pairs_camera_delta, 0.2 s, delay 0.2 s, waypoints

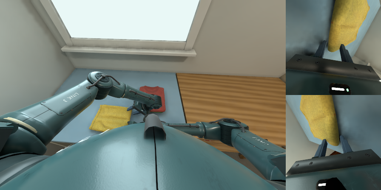R -101 210 570, -71 27 65, 67 56 49, 43. L -76 112 652, -72 35 61, -68 -56 -48, 44. Base. Head 5 52. Camera 616, 0 -62 -79

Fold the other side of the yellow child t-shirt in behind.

R: position x=-1 y=+1 z=+2 rotation rx=+0.4 ry=+0.0 rz=-0.2 | L: position x=+0 y=+1 z=+1 rotation rx=+0.1 ry=+0.0 rz=-0.3 | base forward=+0 left=+1 turn_left=+0.0
